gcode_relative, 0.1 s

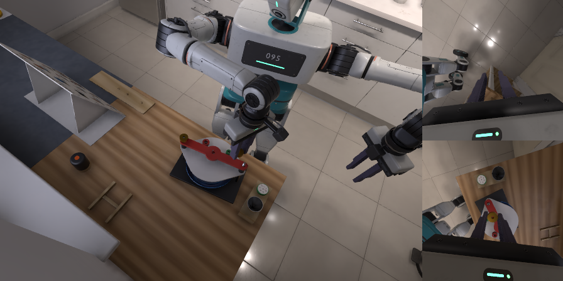R 478 -18 1023, 0 0 -100, 76 -65 0, 29. L 408 352 997, 0 0 -100, 88 47 0, 34. Base. Camera 862 -44 1647, -53 -9 -84, -29 95 8

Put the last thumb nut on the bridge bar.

T1 G91 G1 X0.0 Y0.0 Z0.0 A0.0 B0.0 C0.0 S0.4
T2 G91 G1 X0.2 Y-0.5 Z-0.2
M100 (base) 0.0 0.0 1.2
